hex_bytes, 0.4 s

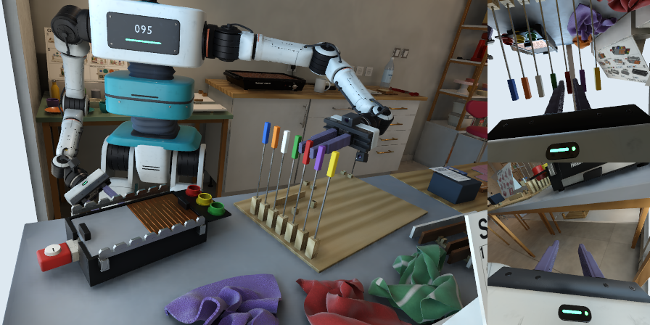R -310 565 828, 84 39 -39, -54 43 -73, 50. L 173 229 664, -79 18 -59, 60 1 -80, 22. Base. Camera 1241, 4 38 92, 99 -11 0

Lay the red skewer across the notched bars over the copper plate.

8008008008008008009BE7F980380E800800800FFF800800800
